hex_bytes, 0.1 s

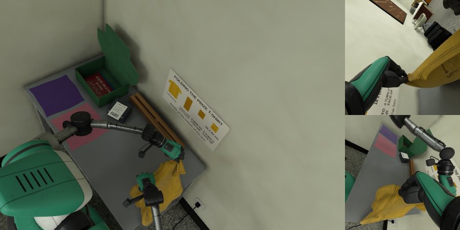R 104 1243 411, 9 99 6, -33 -3 95, 0, tips 20 50 121, 15 61 126, 3 52 124, -13 50 122, -28 51 110. L 271 1244 562, 48 87 7, -73 36 58, 0, tips 15 -41 126, 21 -54 127, 2 -51 126, -13 -47 121, -27 -49 109. Base. Camera 1534, 16 82 54, 98 -19 0

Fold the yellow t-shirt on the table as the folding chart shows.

85C8B38A7800800800FFF8008008008008008008008008008008008008008008007FE8E88657BB8267ECFFF800800800800800800800800800800800800800800800800800800
